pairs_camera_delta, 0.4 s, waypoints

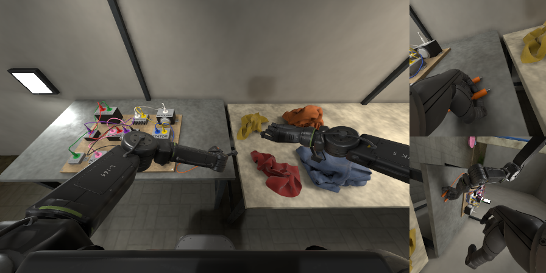R 258 -22 538, -13 -34 93, -99 11 -10, 32, tips 13 9 91, 13 70 91, 5 37 62, -8 33 55, -18 33 50. L 79 104 743, 34 45 83, 47 68 -56, 7, tips 15 -25 90, 15 -53 91, 6 -36 63, -9 -34 55, -18 -33 50. Base. Head 0 50. Camera 621, 0 -64 -77

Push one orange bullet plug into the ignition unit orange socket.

R: position x=+0 y=+0 z=+0 grip=+1 thumb thumb_x=+0 thumb_y=+0 thumb_z=+1 index index_x=+0 index_y=+1 index_z=+0 middle middle_x=+0 middle_y=+0 middle_z=+0 little little_x=+0 little_y=+0 little_z=+0 | L: position x=+0 y=+0 z=+1 rotation rx=-0.1 ry=-0.3 rz=-0.9 grip=-1 thumb thumb_x=+0 thumb_y=-2 thumb_z=+0 index index_x=+0 index_y=+1 index_z=+0 middle middle_x=+0 middle_y=+0 middle_z=+0 ring ring_x=+0 ring_y=+0 ring_z=+0 little little_x=+0 little_y=+0 little_z=+0 | base forward=+0 left=+0 turn_left=+0.0 | head pan=-0.1 tilt=+0.0
